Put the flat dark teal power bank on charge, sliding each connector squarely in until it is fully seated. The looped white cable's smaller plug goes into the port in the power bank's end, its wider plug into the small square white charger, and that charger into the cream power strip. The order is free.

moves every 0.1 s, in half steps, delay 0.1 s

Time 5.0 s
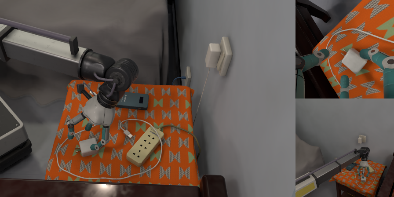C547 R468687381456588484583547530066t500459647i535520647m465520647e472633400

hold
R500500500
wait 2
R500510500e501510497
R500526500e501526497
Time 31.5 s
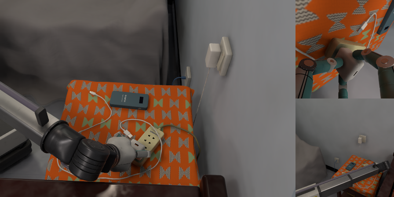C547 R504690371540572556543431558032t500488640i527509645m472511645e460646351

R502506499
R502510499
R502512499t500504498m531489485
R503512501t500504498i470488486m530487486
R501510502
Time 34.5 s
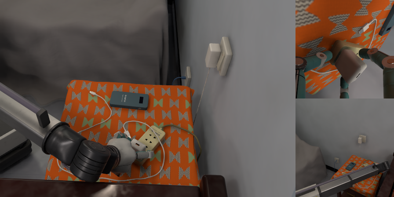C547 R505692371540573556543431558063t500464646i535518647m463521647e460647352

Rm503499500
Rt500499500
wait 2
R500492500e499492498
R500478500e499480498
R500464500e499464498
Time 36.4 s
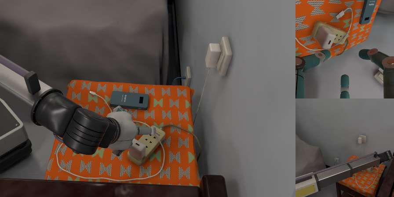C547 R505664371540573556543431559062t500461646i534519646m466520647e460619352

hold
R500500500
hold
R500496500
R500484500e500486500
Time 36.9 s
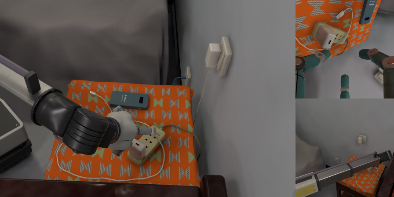C547 R505664371540573556543431559062t500461646i534519646m466520647e460620352

R500476500e500476500
R500478500e500478500
R500490500
hold
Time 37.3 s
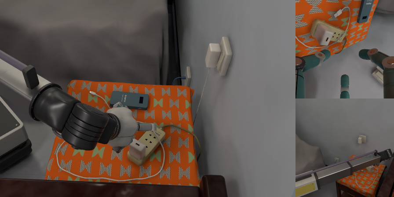C547 R505660371540573556543431559062t500461646i534519646m466520647e460616352

hold
Rt500499501i501501501m499500501
Rt500490503i508505503m492504503
Rt500477504i521513503m479512503
Rt500465501i531518500m469518500
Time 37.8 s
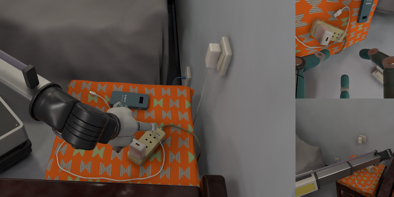C547 R505661371540573556543431558067t500458648i536521648m464521648e460616352

Rt500469498i529517497m471517497
hold
Rt500490497
hold
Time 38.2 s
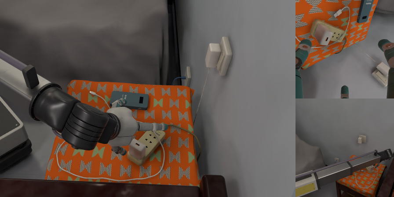C547 R505661371540573556543431558142t500421648i569540647m431540648e460616352

Rt500498499
R500504504496496500500t500508500i498499500m502499500
R497516519484488498500t500512500i494497500m505497500
R499526531475482498500t500512500i492495500m508495500
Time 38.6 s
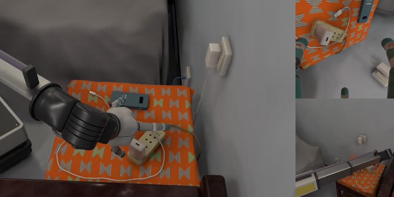C547 R505661371539573556542432560142t500419647i571541647m430541647e460616352

R498528534471480498500t500509500i491495500m509495500
R496528530469478499500t500506500i491495500m509495500
R493526529469478499500t500505500i491495500m509495500
R495524528471478500500t500504500i491494500m509495500
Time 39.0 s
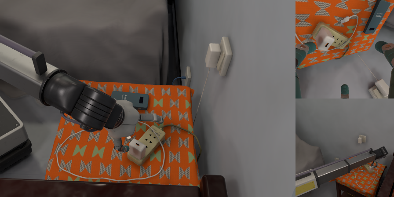C547 R504667378533583545531445577121t500434647i560535647m440535647e462616364

R495522528471476500500t500505500i491494500m509495500
R495520524471476500500t500506500i490494500m509495500
R494518525471476500500t500507500i490495500m509495500
R493516523471476500500t500507500i490495500m509494500
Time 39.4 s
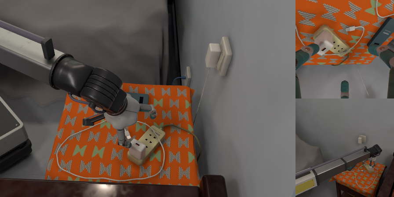C547 R503672383527591532516463591100t500440647i549528647m451529647e464616376

R495514522472476502500t500507500i490495497m510494498
R494510520474476501500t500508500i490494493m510494494
R494510520474474501500t500508500i490494489m510494490
R493508518472474502500t500508499i491494489m509495488
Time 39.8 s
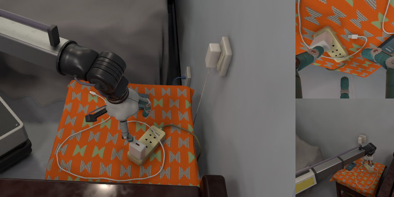C547 R501675387523596518500482598074t500449647i536521644m463521645e464616387

R495506518472474502500t500509494i491495492m509495491
R495504518475474503500t500510490i491495496m509495495
R495502518475474503500t500511488i491495499m509495499
R497500517475474503500t500510491i495497500m505497500
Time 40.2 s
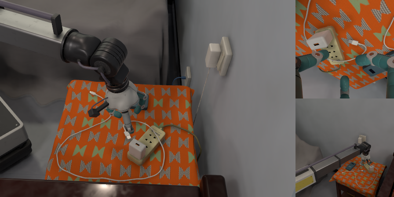C547 R500676391520598503480501598049t500461642i524514633m475515633e464616398

R496498515475474503500t500510495i496498500m504497500
R496496515473474503500t500508499
R496494515473474503500t500506500i499499500
R497492517476474504500t500505500m501500500
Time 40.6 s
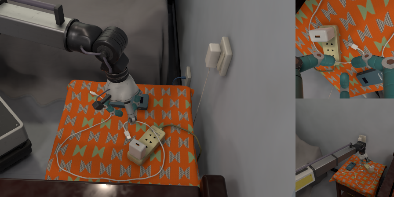C547 R499676393519598488462518591031t500473633i518511633m481511633e463616409

R497492517476474504500t500503499i499499499m501500499
R498492514478478505500t500504498i496498497m505498497
R499494507488488503500t500501500i500501500m501500500
Ri501501501m499500501
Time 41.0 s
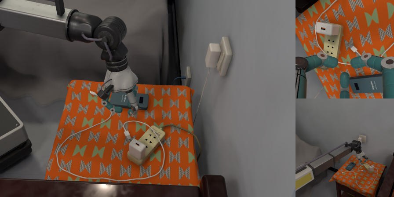C547 R498674396519595475446531578025t500478632i517510632m482510632e462616419

Rt500500501
R500502500500500500500
R500504500
R500512500e498514501
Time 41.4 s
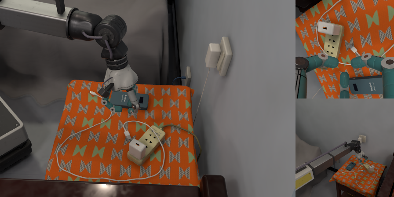C547 R498674396519595474444532576026t500479633i518511633m482510633e462616420

R500528500e498528501
R500544500e502540499
R500556500e503546497
R500560500e505546496
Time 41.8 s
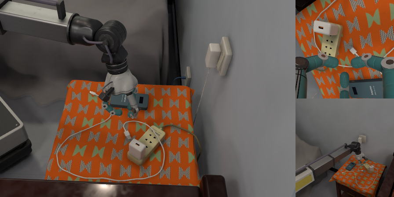C547 R498679396519595474444532576026t500479633i518511633m482510633e462621419

R500558500e503546497
R500556500e500546500
R500552500e498546501
R500542500e494544507
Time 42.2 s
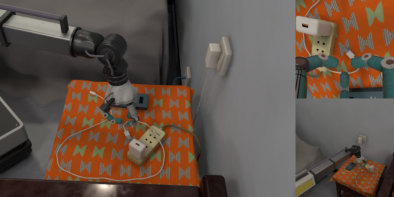C547 R498690396518595475444531577026t500479633i518511633m482510633e463631419

R500524500e495526504
hold
hold
hold
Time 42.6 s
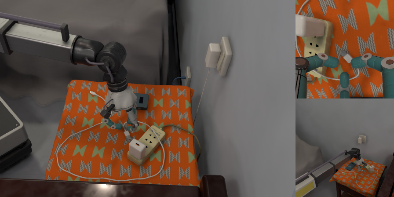C547 R498695396519595474444532576026t500479633i518511633m482510633e462637420

hold
R500500500500512500500
R502500499500522500500
R502500499500528500500
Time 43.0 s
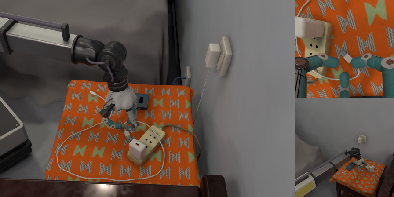C547 R498695396518595473448532579026t500479633i518511633m482510633e463637420

R501500497500526500500
R502500499499516498500
hold
hold
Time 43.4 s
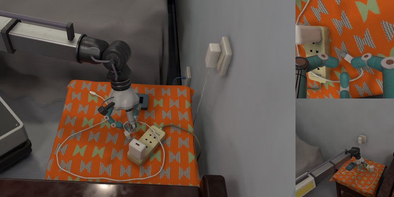C547 R498695396514594470461533586026t500479633i518511633m482510633e465637421

hold
R499504498
R499516498e502516499
R500530500e502530499
R500536500e503536501
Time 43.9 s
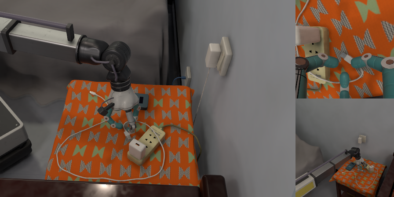C547 R498696396514594470461533586026t500479633i518511633m482510633e465638421

R500526500e503526501
hold
hold
hold
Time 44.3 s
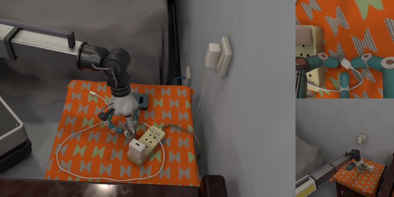C547 R498702396514594470461533586026t500479633i518511633m482510633e465644421

R500500500
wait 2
R500502500
R500504500
R500506500
R500508500
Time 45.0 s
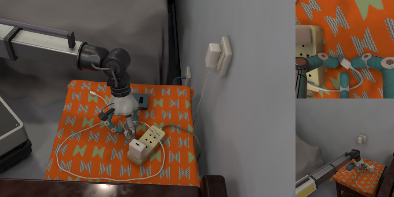C547 R498702396514594470461533586026t500479633i518511633m482510633e465644421

R500508500
R500508500
R500508500
R500506500
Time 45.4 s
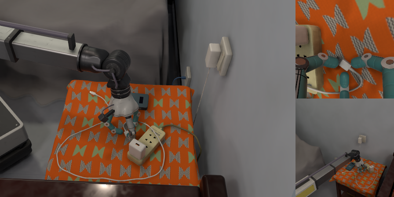C547 R498704396514594470461533586026t500479633i518511633m482510633e465646421

R500504500m500501500
R500500500
Rm500502501
Ri501502502
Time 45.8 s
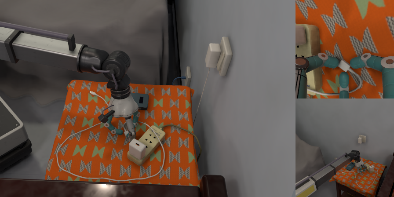C547 R498704396514594470461533586025t500479633i518509631m482509632e465646421

hold
Rm500502502
Rt500504500i498499501m503500501
Rt500505500i496498501m504498501
Rt500505500
R501500497t500504500i496498501m504498501
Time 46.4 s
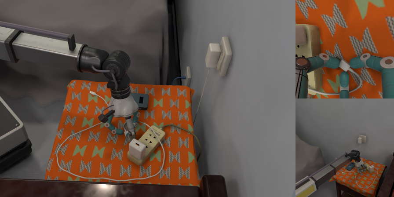C547 R498704396514594470461533586020t500482633i516508632m484509632e465646421

Rt500504500i498500500m505498500
Rt500501499i497499499m503499499
Rt500504497i494498497m506497496
R499500498
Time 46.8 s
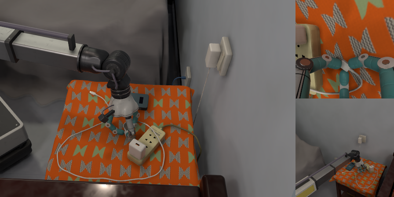C547 R498704396514594470461533586016t500485634i515507633m486507633e465646421

hold
hold
Ri494498497m507498497
hold
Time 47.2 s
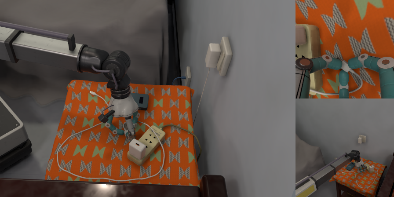C547 R498704396514594470461533586015t500486632i514507632m485506633e465646421

Rt500504497i492497496m509497496
Rt500505496i490496494m510496494
hold
hold
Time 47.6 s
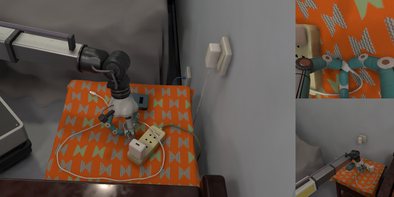C547 R498704396514594470461533586015t500486632i514507632m485506633e465646421

Rt500505497
R502496499
R502484499e500484500
R500470500e500470500
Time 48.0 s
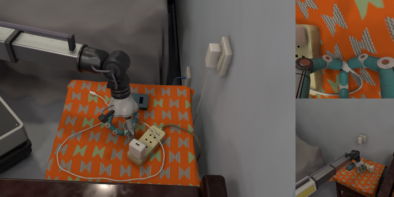C547 R498704396514594470461533586014t500487632i514507632m485506633e465646421

R498462501e498462501
R500466500e500466500
R500480500e500480500
hold
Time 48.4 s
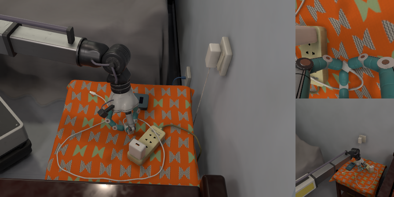C547 R498697396514594470461533586014t500487632i514507632m485506633e465639421

hold
R499508498507492510500
R497514497516486521500
R498514495520482526500
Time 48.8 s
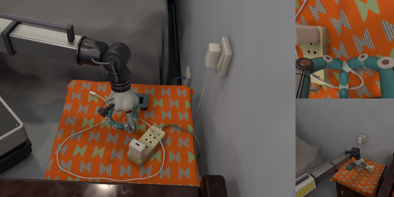C547 R498697396512595472458531586014t500487632i514507632m485506633e466639420

R497510497521480523500
R497508497522480521500
R497504497522480521500
R499502498524478520500
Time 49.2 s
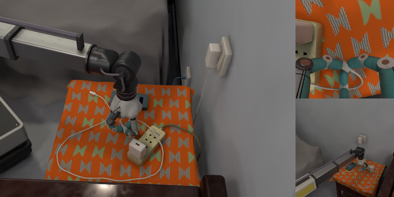C547 R497700396499599488443509582014t500487632i514507632m485506633e474639411

R499498498525478517500
R498496496525478517500
R498492496524478515500
R499490498525478513500
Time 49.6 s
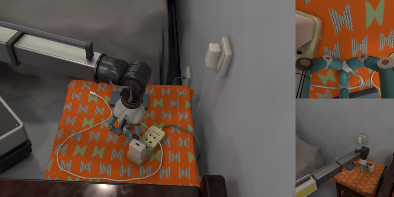C547 R496699396486599504431487571014t500487632i514507632m485506633e481639402

R498488496525480511500
R498492496517488508500
hold
hold
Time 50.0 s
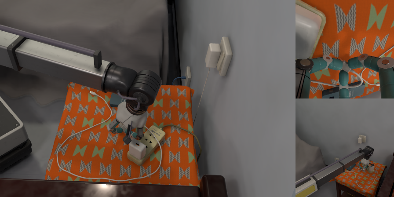C547 R496697395477596517424471558014t500487632i514507632m485506633e487638394

hold
R509500496
R517500490
R520500487503500501500
